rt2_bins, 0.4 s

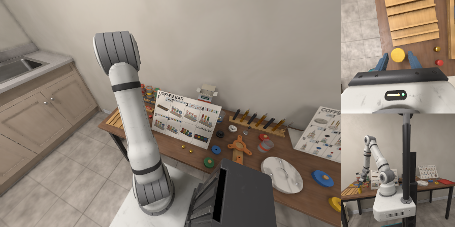R 426 -292 103, 46 -2 -89, -3 -100 0, 55. Base. Head -66 47. Camera -44 77 757, 28 -62 -73, -91 -41 0

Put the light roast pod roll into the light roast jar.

0 128 128 129 128 128 128 254 128 128 128 128 128
